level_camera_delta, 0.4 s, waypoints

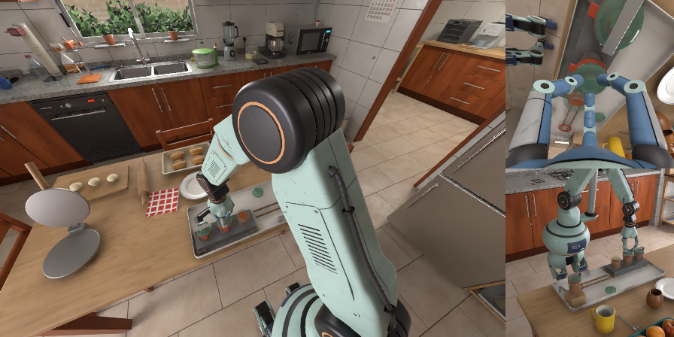R -119 633 326, -1 100 0, -29 -1 96, 25, tips 0 -20 146, 18 10 146, -18 10 146. Base. Camera 763, 0 72 69, 100 0 0

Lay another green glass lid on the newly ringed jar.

R499503500500500500485t500508497i489494495m512495494 B500500500
